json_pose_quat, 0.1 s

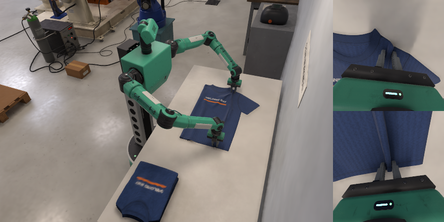R 662 -85 15, 1 0 -100, 98 20 1, 20. L 523 519 14, 0 0 -100, 98 19 0, 20. Base. Camera 1110 -1150 1429, -46 57 -69, 81 58 -7
{"right": {"position": [0.662, -0.085, 0.015], "rotation": [0.005, 0.634, 0.773, 0.002], "gripper": 0.020}, "left": {"position": [0.523, 0.519, 0.014], "rotation": [0.001, 0.637, 0.771, 0.002], "gripper": 0.020}, "base": [0.000, 0.000, 0.000]}

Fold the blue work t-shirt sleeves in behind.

{"right": {"position": [0.659, -0.086, 0.012], "rotation": [0.004, 0.634, 0.773, 0.001], "gripper": 0.016}, "left": {"position": [0.520, 0.519, 0.011], "rotation": [0.001, 0.637, 0.771, 0.003], "gripper": 0.016}}
